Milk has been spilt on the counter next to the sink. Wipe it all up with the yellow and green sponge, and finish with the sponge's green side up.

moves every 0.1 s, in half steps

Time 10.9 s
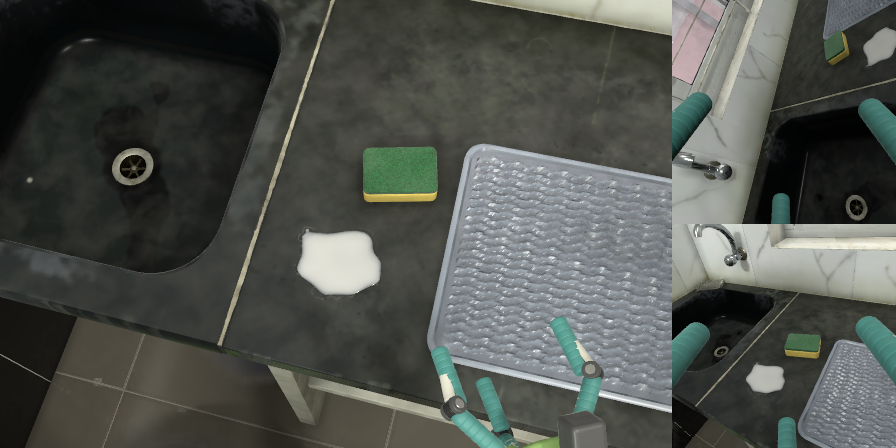C567 R525661289473518595586460532102e502702205 L399657339589529536524537410102e351708303

hold
R498506506497498497500
R494518513493494490500
R489534524487490482500
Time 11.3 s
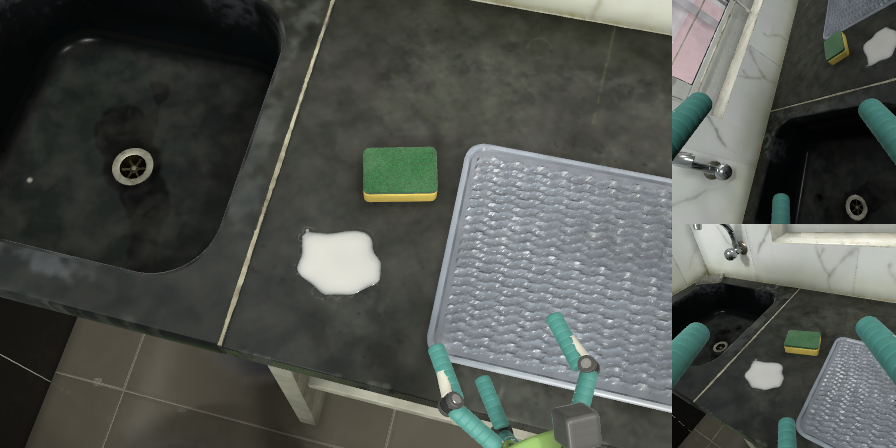C567 R525663290472522593584458535102e503701205 L398657339589529536524537410102e351708303

R484548535482484474500
R480556542478482469500
R478558548476480466500
R477556550475480466500
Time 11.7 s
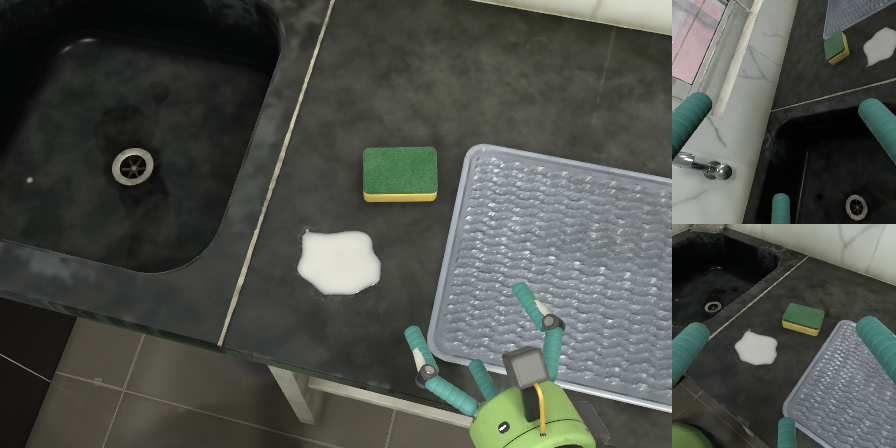C567 R521672297468539586570449550102e508697206 L399657339589529536524537410102e351708303

R476554554475480466500
R474550555475480464500
R473546557475480464500
R473540559477480464500
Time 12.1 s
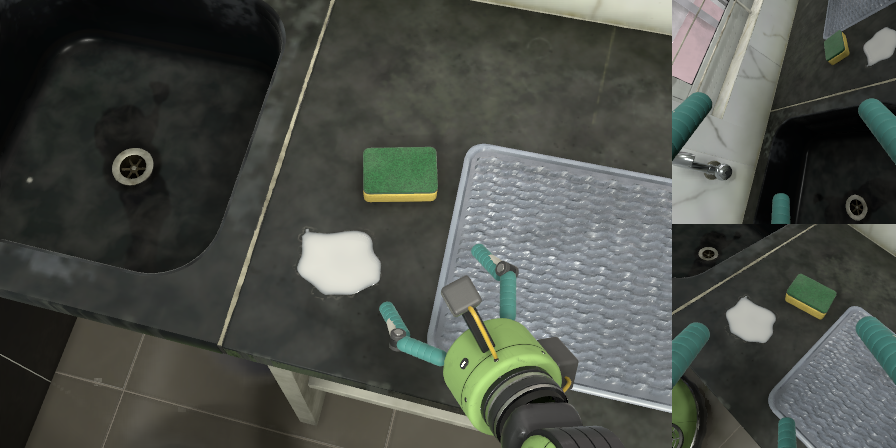C567 R517681307468559574551445566102e516689209 L399657339589529536524537410102e351708303

R474536561476480466500
R475530559478482469500
R478524554479484471500
R478520548482486474500e543406552
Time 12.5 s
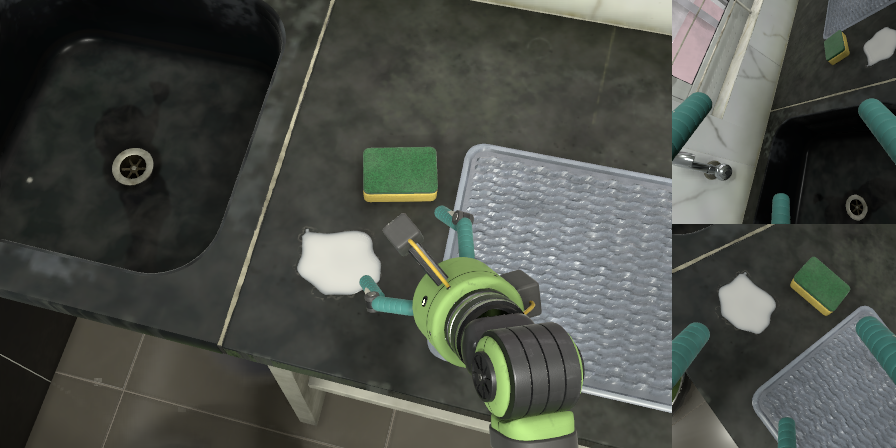C567 R512687318473574561533447578102e527673217 L399657339589529536524537410102e351708303

R483516543484488477500e530434556
R486512540487490480500e514476568
R487510538487490480500e501516577
R484512541487488480500e490536591
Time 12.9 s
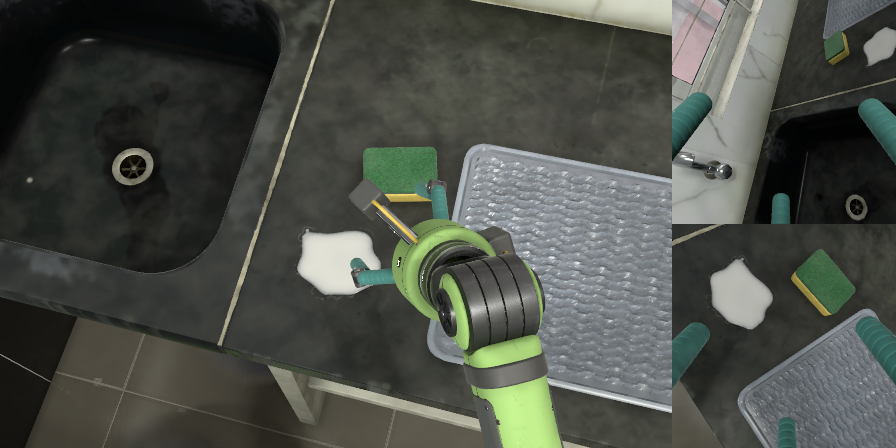C567 R510689324479583552520451585102e530667228 L399657339589529536524537410102e351708303

R477512552482484474500
R472514561480482469500
R470514568476480466500
R470516568477480464500
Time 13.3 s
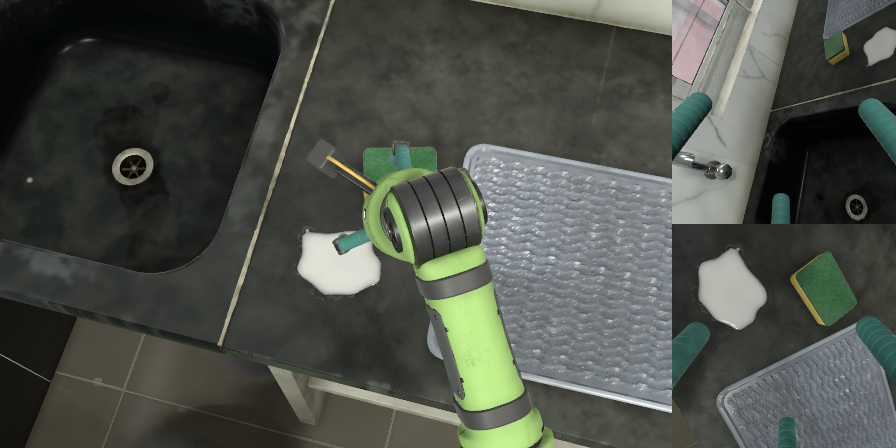C567 R506692335489591539503461592102e526672249 L399657339589529536524537410102e351708303

R472514569477480464500
R472516567477480464500
R472516567477480464500e451468607
R474518568475480464500e449456598
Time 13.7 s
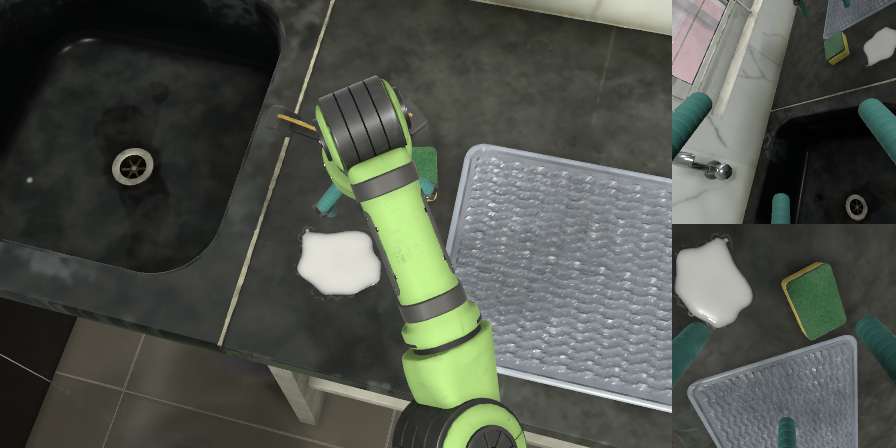C567 R501695347506597525484476596102e518670270 L399657339589529536524537410102e351708303

R479520567477480464500e444456592
R481526565476480466500
R486534563476480466500
R491542560476480466500
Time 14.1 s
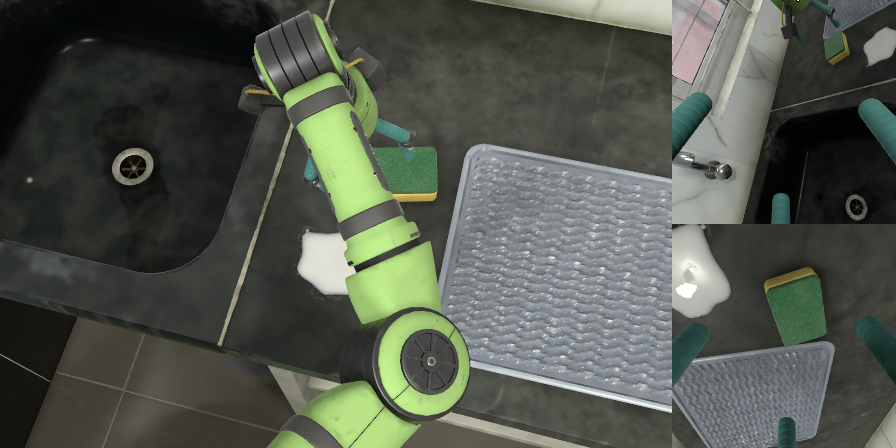C567 R498700358524596511469496595102e507663286 L399657339589529536524537410102e351708303

R502552552477480464500
R511558541478480467500
R520558524480482469500
R526550512484484475500
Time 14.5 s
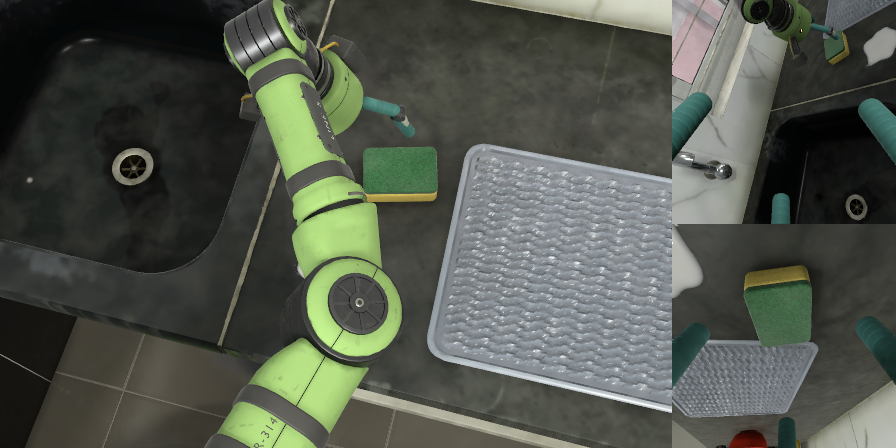C567 R500709365542591502460517590102e494662296 L398657339589529536524537410102e351708303

R522542502487488480500
R517530499491490487500
R508518500496494493500
R504508501499498498500
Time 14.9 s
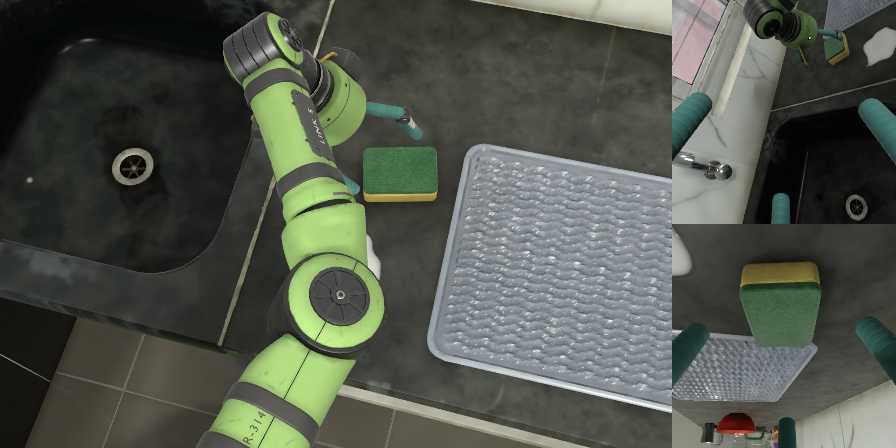C567 R503714365549587500457525587102e491664297 L398657339589529536524537410102e351708303

hold
hold
hold
R509512498
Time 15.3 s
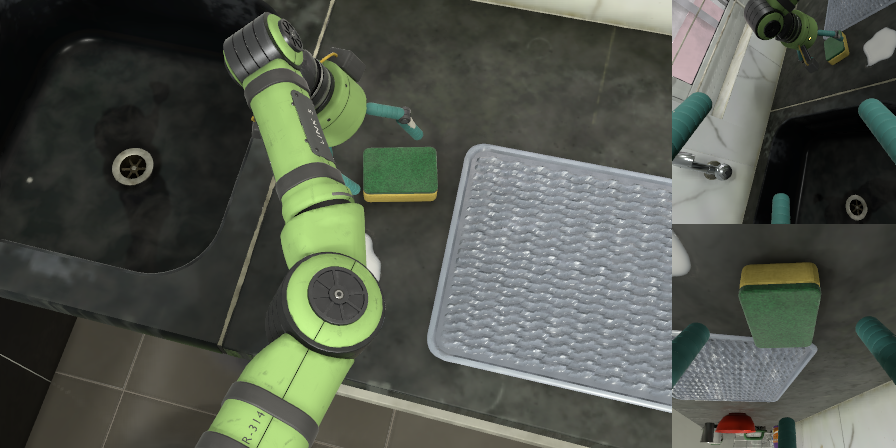C567 R503714365549587499457525587102e490664297 L399657339589529536524537410102e351708303

R518526497
R530546496
R534556497
R532554497
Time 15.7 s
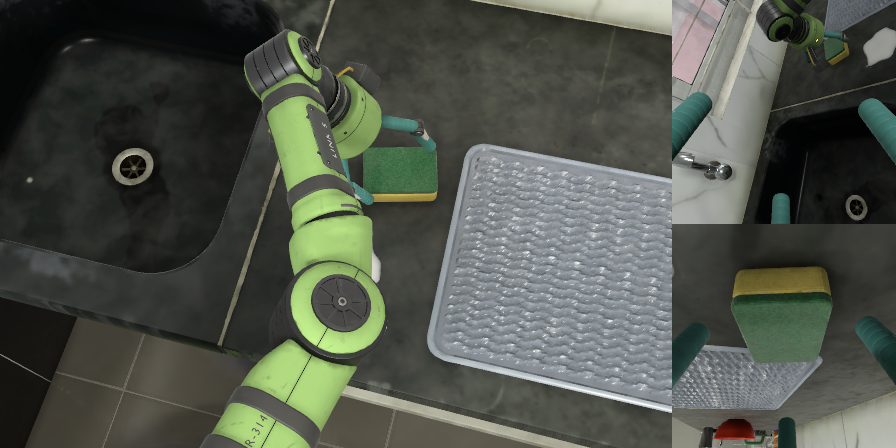C567 R507720365549587499457525587102e491666296 L399657339589529536524537410102e351708303

R525544499
R519532499
R513520499500500500460
R506512500500500500460
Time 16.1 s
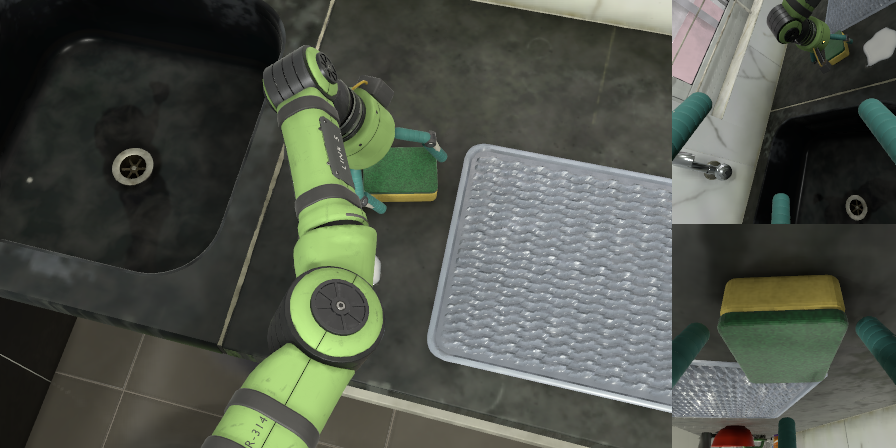C567 R511727364549587499457525587102e490669296 L399657339589529536524537410102e351708303

R502506501500500500460
hold
R500502500500500500460
R500500500500500500473
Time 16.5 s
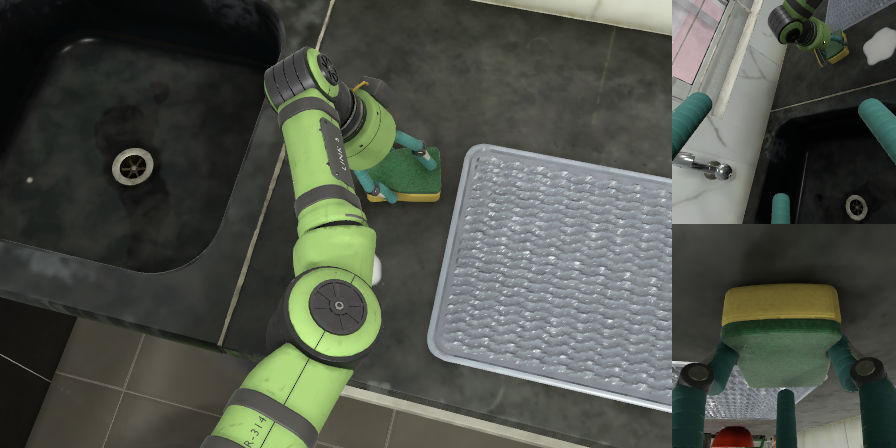C567 R511727364549587499457525587058e490669296 L398657339589529536524537410102e351708303

hold
R502502501
hold
hold
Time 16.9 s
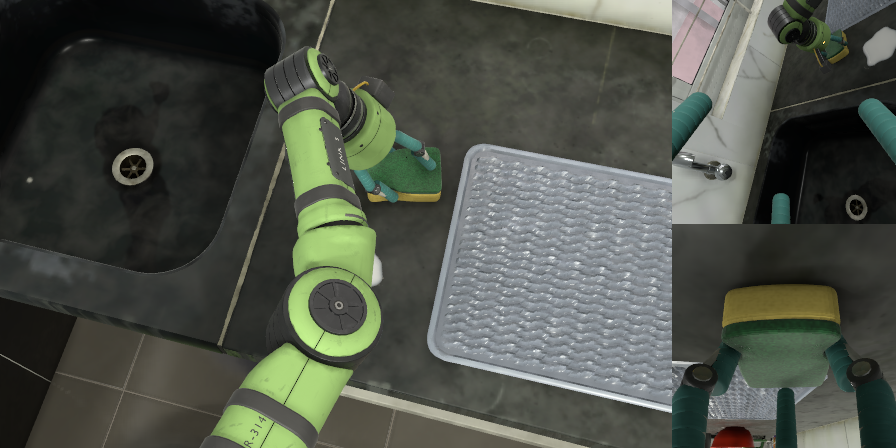C567 R511727364549587499457525587058e490669296 L398657339589529536524537410102e351708303

hold
R500488500500496500500
R496472499500490500500
R482458497501482502500
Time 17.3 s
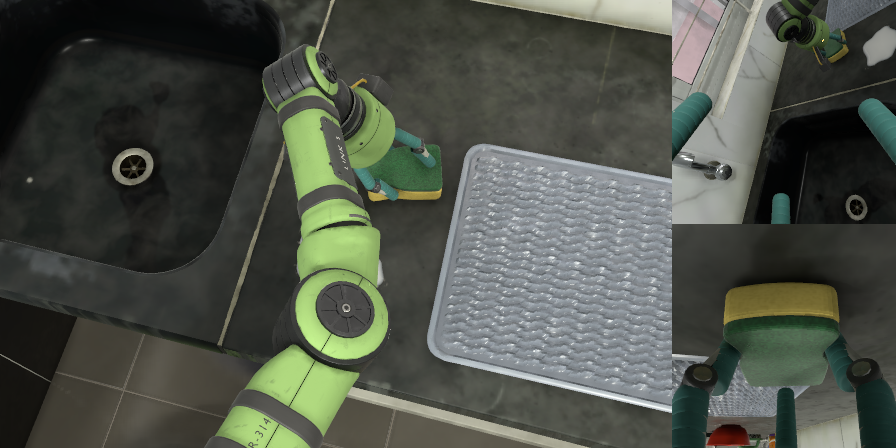C567 R511726364549587500455525586058e492669295 L398657339589529536524537410102e351708303

R467456493501476504500e543486479
R449476488499472504500
R444500486499472504500
R447520489499476504500
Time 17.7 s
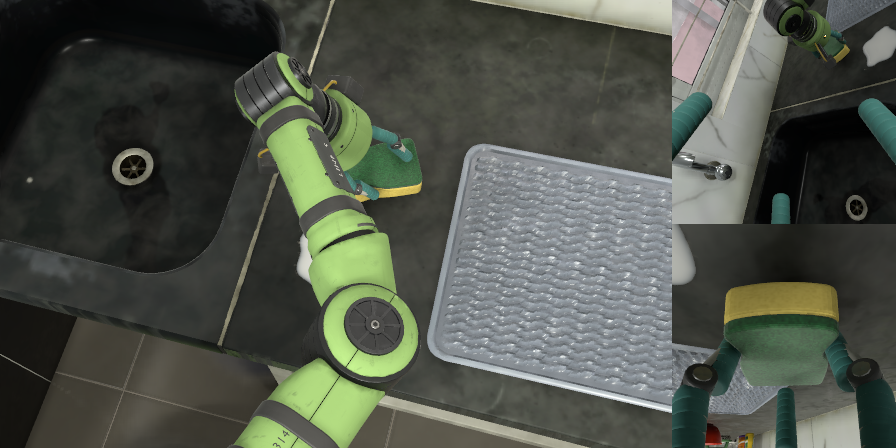C567 R502721362546588509440523577058e498668292 L398657339589529536524537410102e351708303

R460524493499482502500
R478518496499490502500
R490508497
hold
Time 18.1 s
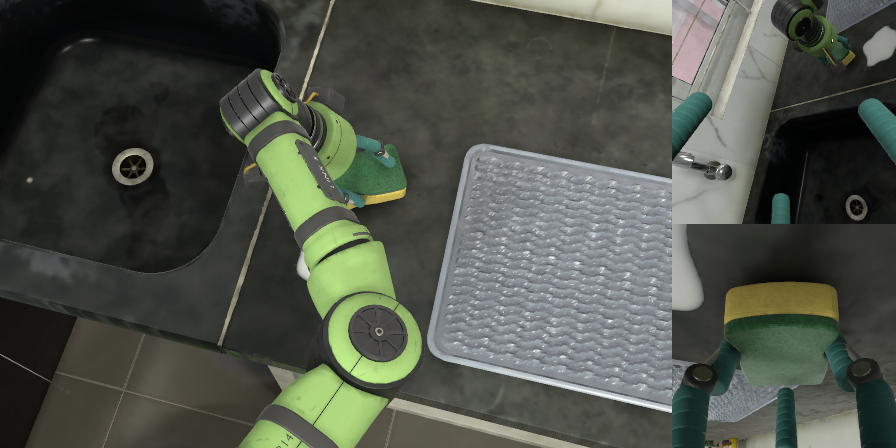C567 R498724362545589512435523573058e499670290 L399657339589529536524537410102e351708303

hold
hold
R497512497
R494524492
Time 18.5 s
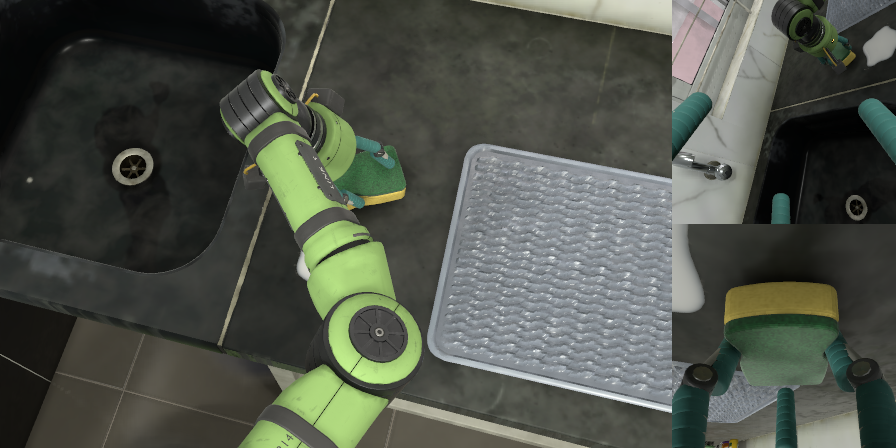C567 R498725361544589512435523573058e499670290 L399657339589529536524537410102e351708303

R489528487
R486524483
R479512477
R471508469
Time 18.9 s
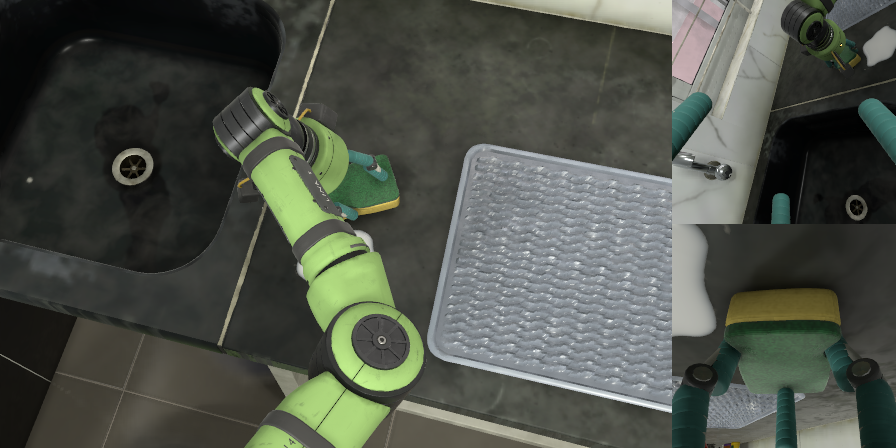C567 R495728358545589512436523573058e499673289 L399657339589529536524537410102e351708303

R464506460
R459504455
R458504452
R456504450
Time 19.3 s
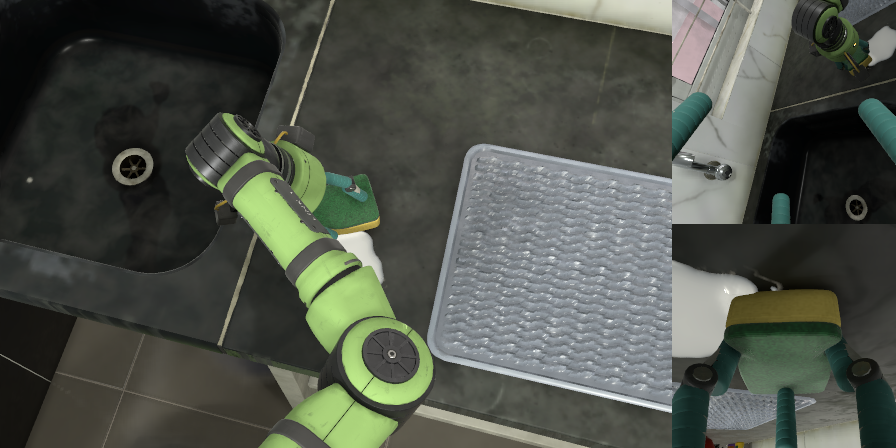C567 R489728351545589512435522573058e501675286 L399657339589529536524537410102e351708303

R459504449e507508490
R461504447
R471504442
R481504436
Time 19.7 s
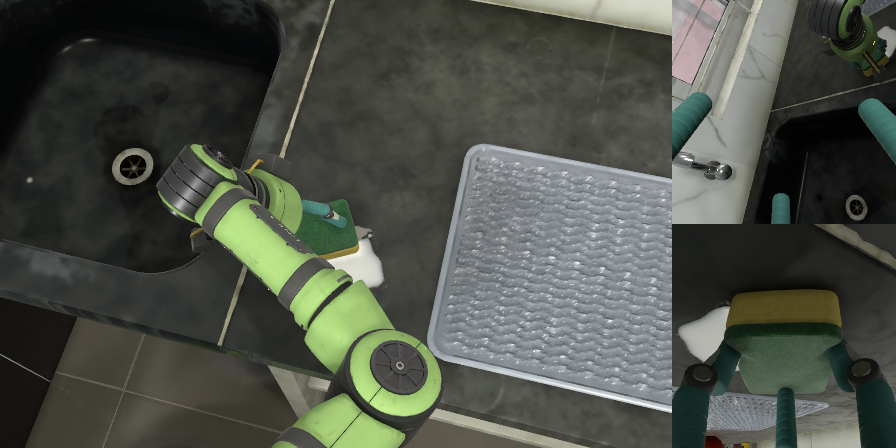C567 R482728342545589512435522573058e503677283 L398657339589529536524537410102e351708302

R496504434
R510504436e537496467
R525502441e543482467
R536502446e546478463
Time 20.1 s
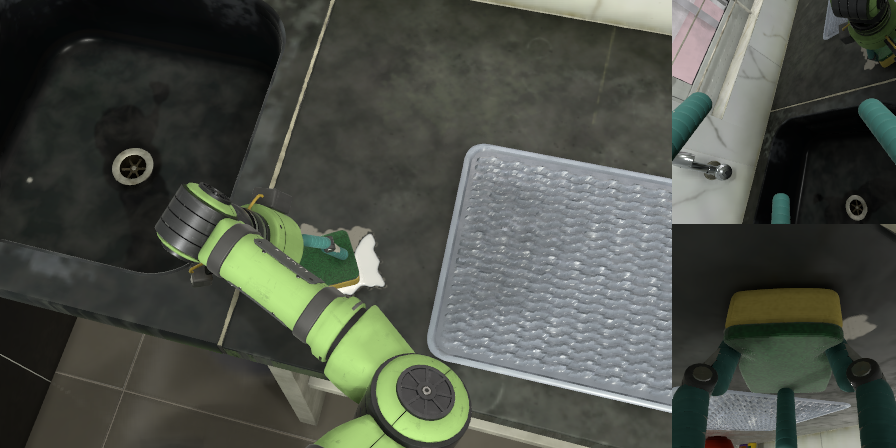C567 R484728332544589512435522573058e509677278 L398657339589529536524537410102e351708302

R547504459
R555504476
R556504501
R551502525
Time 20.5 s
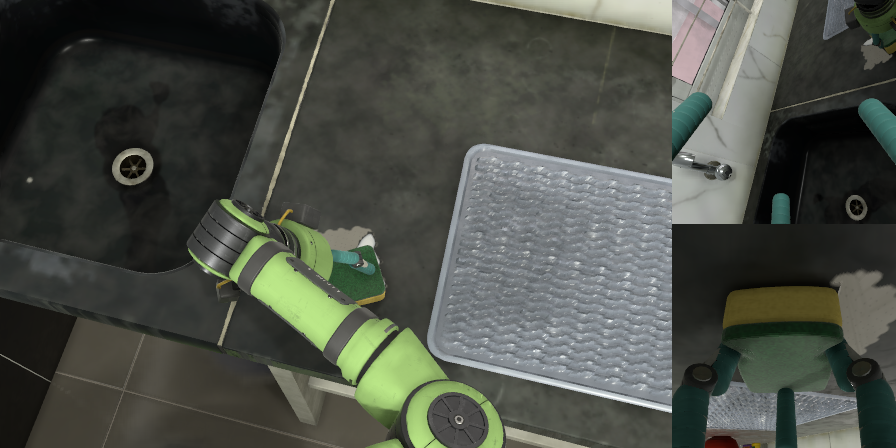C567 R492728328544589512435522573058e515674271 L398657339589529536524537410102e351708303

R539502546498500499500
R523502559
R505502564
R490502564
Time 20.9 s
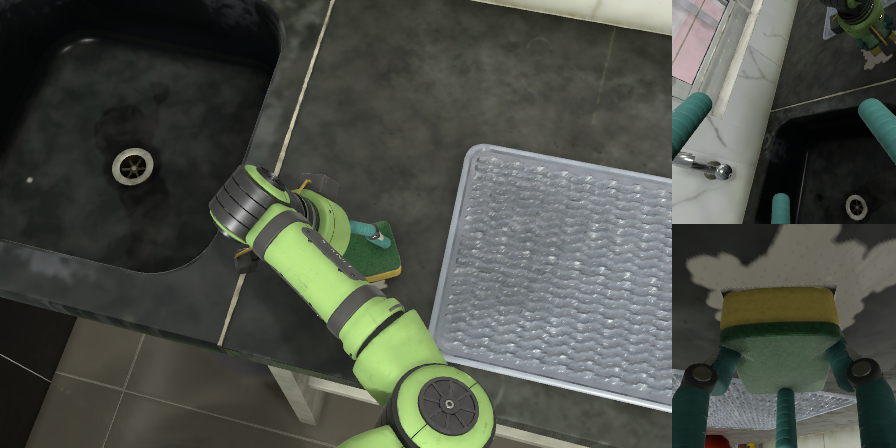C567 R496728338544589511435524573058e513673275 L399657339589529536524537410102e351708303

R477502560
R465502550
R455502525
R454502495
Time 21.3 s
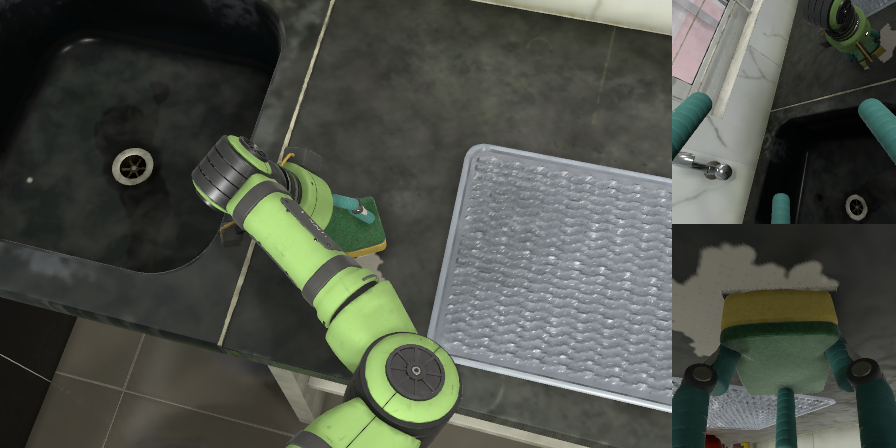C567 R492728345545589511436524573058e507674282 L399657339589529536524537410102e351708303

R464504467e504504495
R481504451
R508502452
R528504468
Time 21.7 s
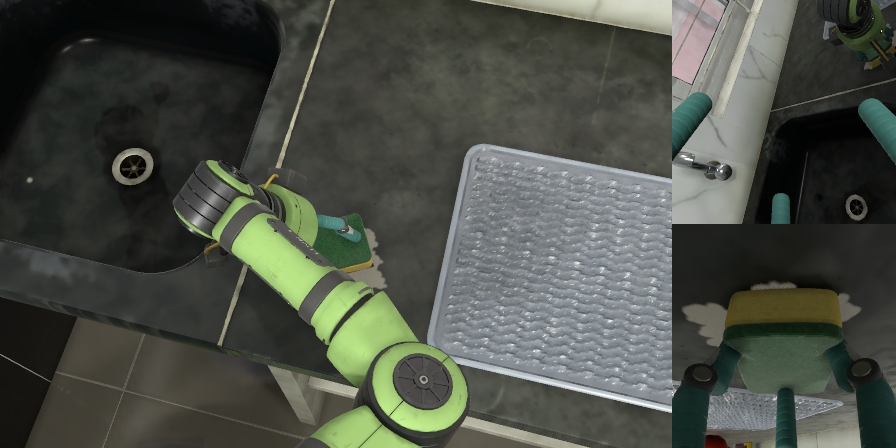C567 R488728338545589512435523573058e509674280 L398657339589529536524537410102e351708303

R538504498
R537504529
R534502549
R533502559
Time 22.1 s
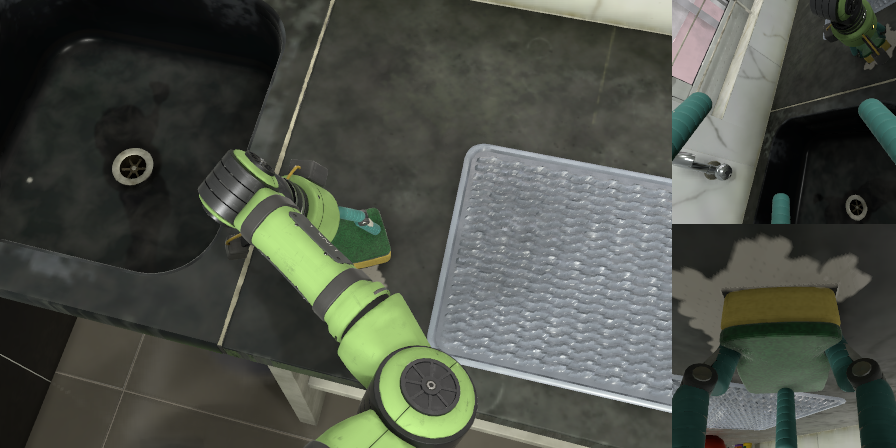C567 R493728341544589511435523573058e510673279 L398657339589529536524537410102e351708303

R536500562
R544496565
R548484564
R551474562
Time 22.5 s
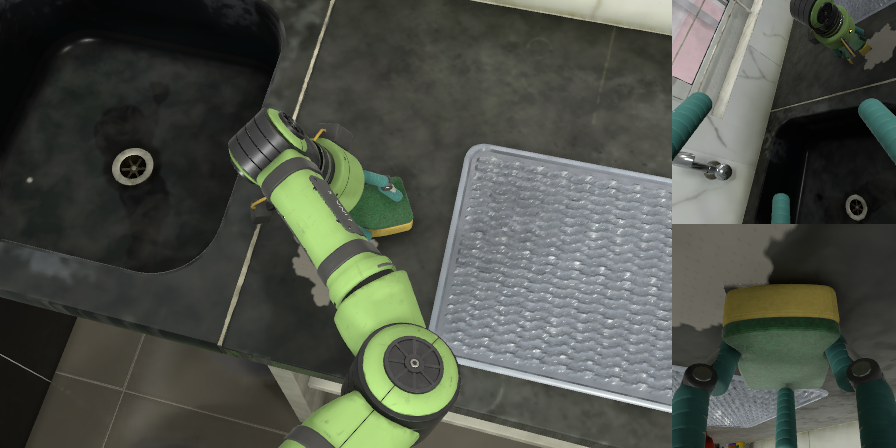C567 R502727353544589511435524573058e506671283 L399657339589529536524537410102e351708303

R542468556
R533468545
R519478526
hold
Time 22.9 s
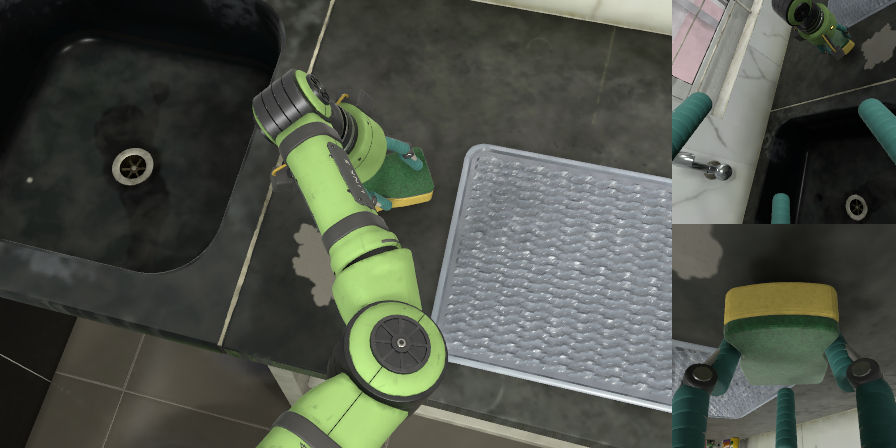C567 R507722360544589511435523573058e504668287 L398657339589529536524537410102e351708303

hold
hold
hold
R506500508501508498500
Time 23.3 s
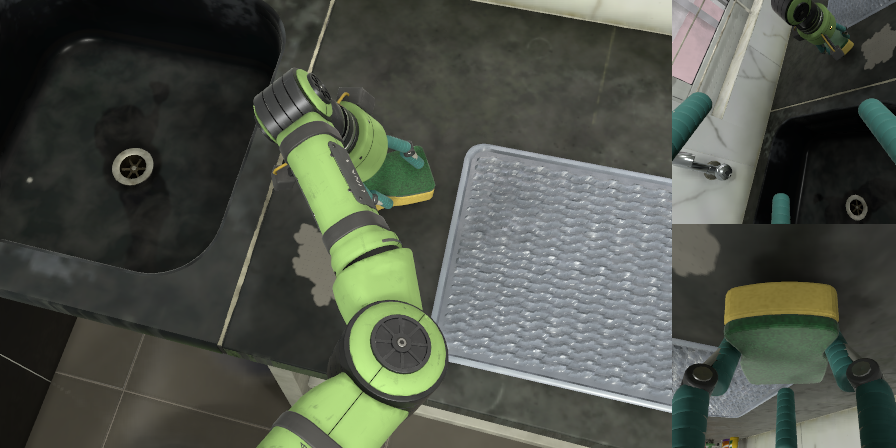C567 R507722360544589511435523573058e504668287 L399657339589529536524537410102e351708303

R512502518501518498500
R516508523501528496500
R514516523501532496500
R510522515501530496500
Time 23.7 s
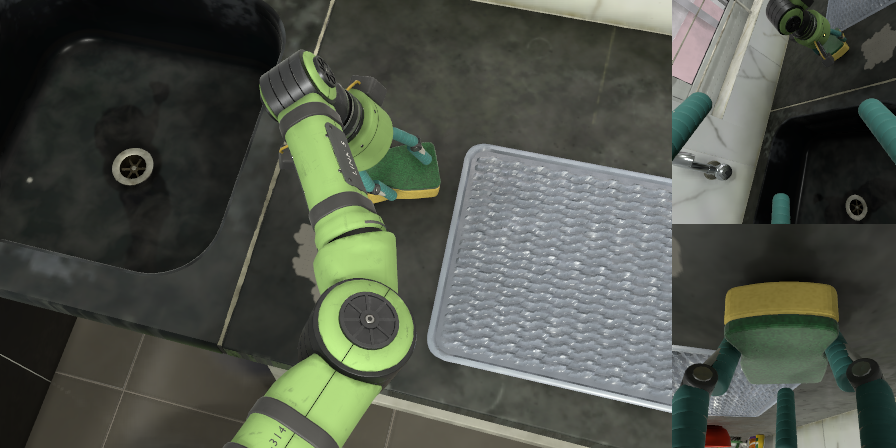C567 R510724364547588504448524582058e497667292 L399657339589529536524537410102e351708303

R506524508501524496500
R504520501501516496500
R501516498
R500508500
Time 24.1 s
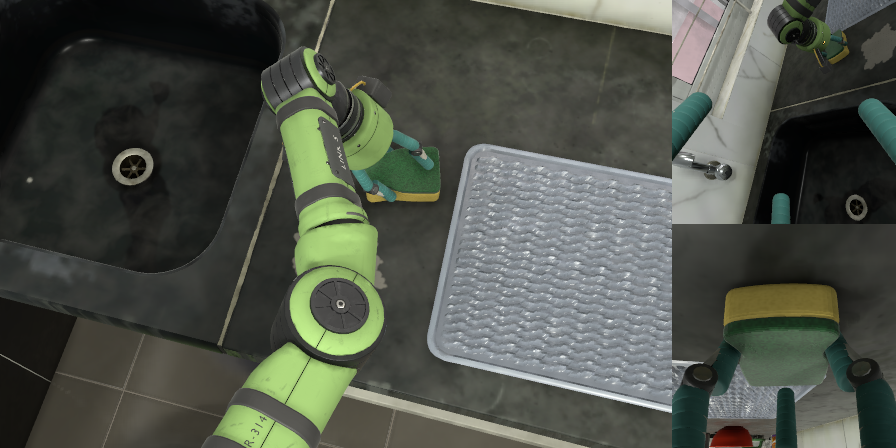C567 R510727364549587500457525587058e491668296 L398657339589529536524537410102e351708303

hold
hold
hold
R500502500500502500540
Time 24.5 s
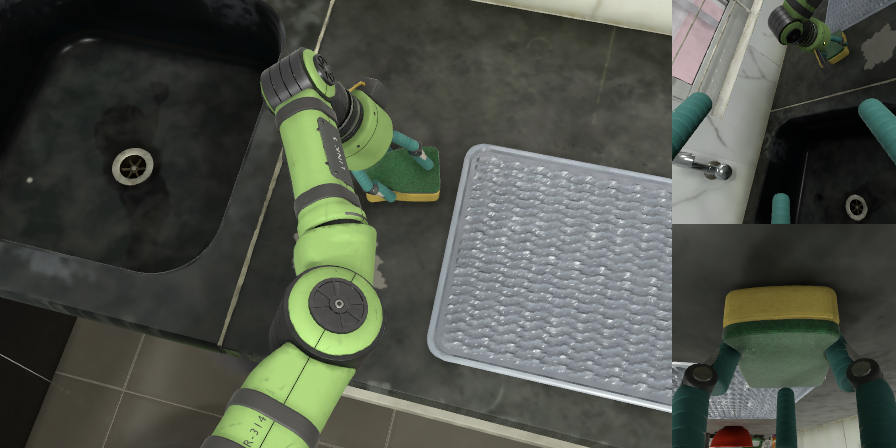C567 R510727364549587500457525587059e491668296 L398657339589529536524537410102e351708303

R500502500500502500540
R500502500500500500537
hold
hold
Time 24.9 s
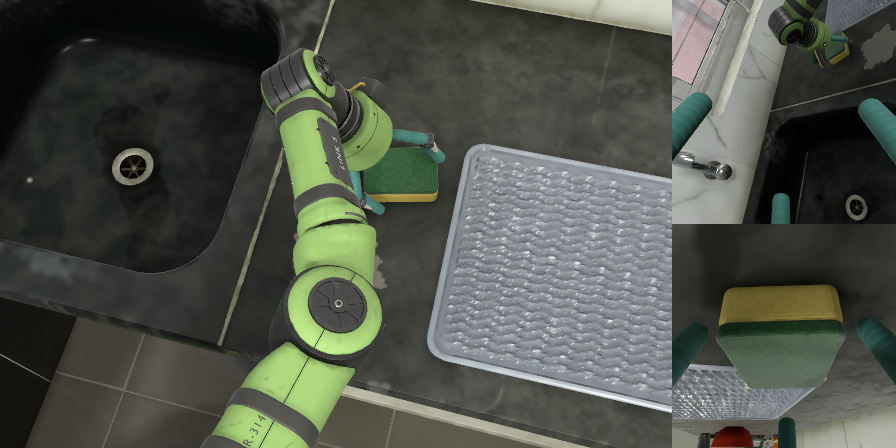C567 R510728364549587500457525587102e490669296 L398657339589529536524537410102e351708303

hold
R496490501
R485470500e508482500
R471442500
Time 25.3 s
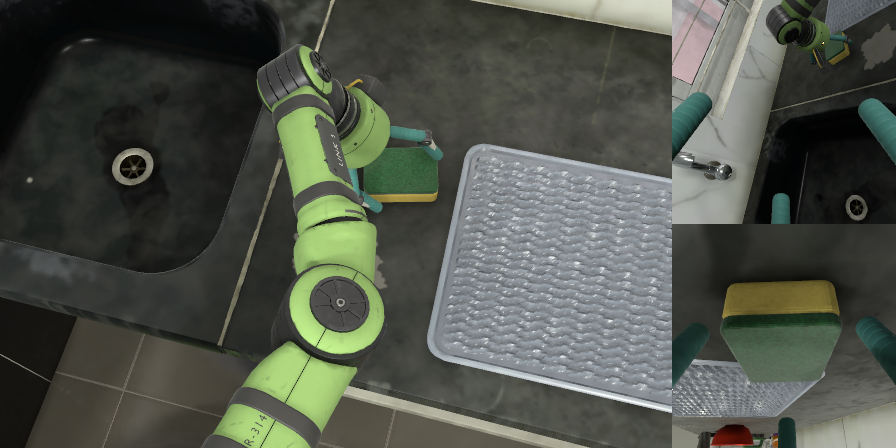C567 R509725365549587500457525587102e491668296 L399657339589529536524537410102e351708303

R458414500
R450396500
R450384500
R456390500
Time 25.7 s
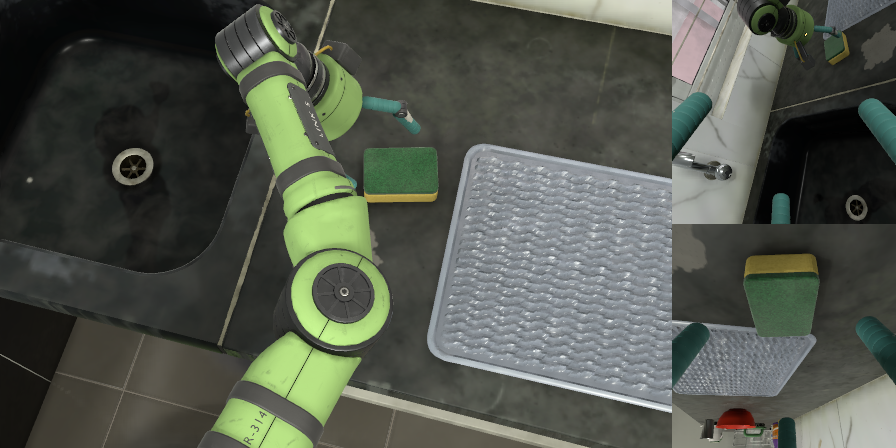C567 R501707365549587500457524587102e492661297 L399657339589529536524537410102e351708303

R465406500
R477436500
R487466501
hold
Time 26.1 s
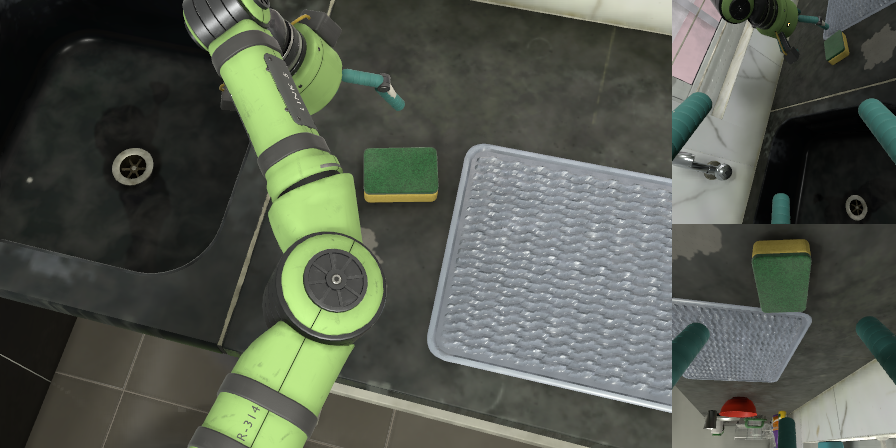C567 R497696365549587500457524587102e491655299 L398657339589529536524537410102e351708303

hold
hold
hold
hold
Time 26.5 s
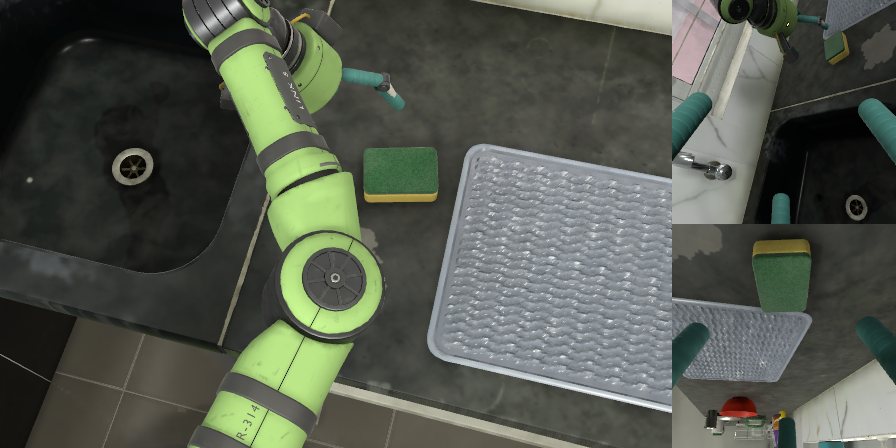C567 R497696365549587500457525587102e491655299 L399657339589529536524537410102e351708303

hold
hold
hold
hold
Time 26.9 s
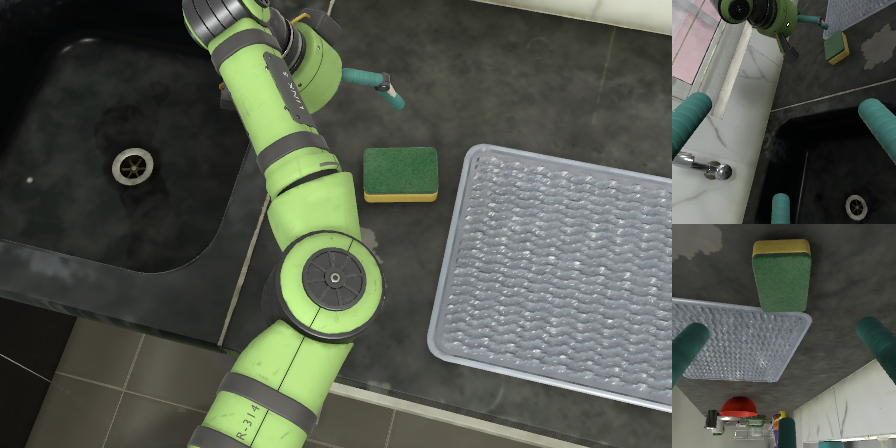C567 R497696365549587500457525587102e491655299 L399657339589529536524537410102e351708303

hold
hold
hold
hold
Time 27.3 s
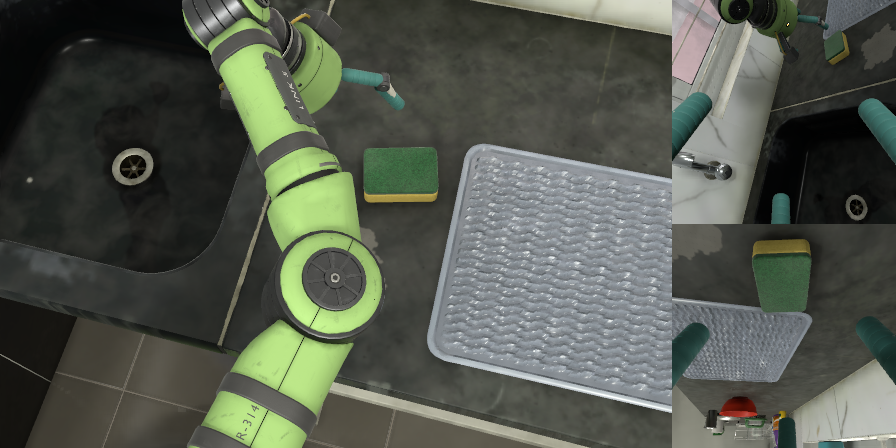C567 R497696365549587500457525587102e491655299 L399657339589529536524537410102e351708303

hold
hold
hold
hold
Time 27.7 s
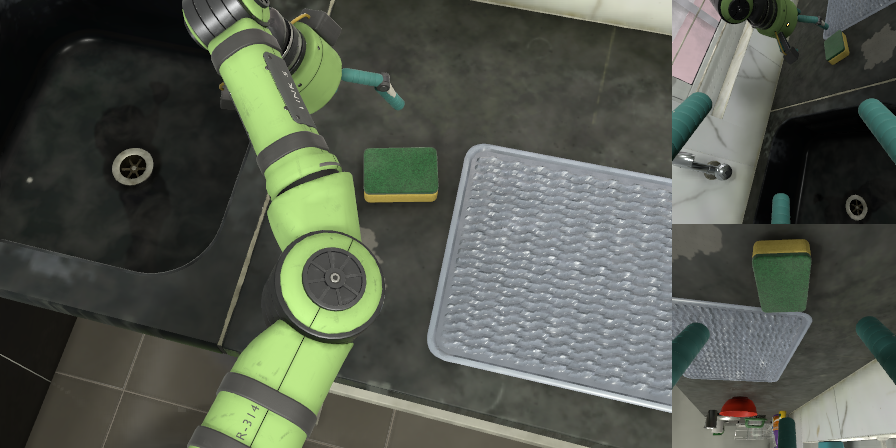C567 R497696365549587500457525587102e491655299 L399657339589529536524537410102e351708303

done
